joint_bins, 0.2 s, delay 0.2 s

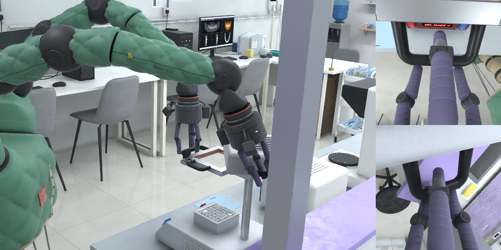R joints 9 44 8 48 -18 53 -127, 779 -347 390, 42 0 -91, 78 51 36, 23. L joints -12 38 13 79 -22 51 11, 611 66 294, 6 -6 -100, -26 -96 4, 52. Torso joints 435. Camera 611 -1319 810, -1 95 -30, 100 2 3

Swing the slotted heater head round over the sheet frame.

128 113 136 144 122 120 143 47 127 120 126 132 130 134 126 130 128
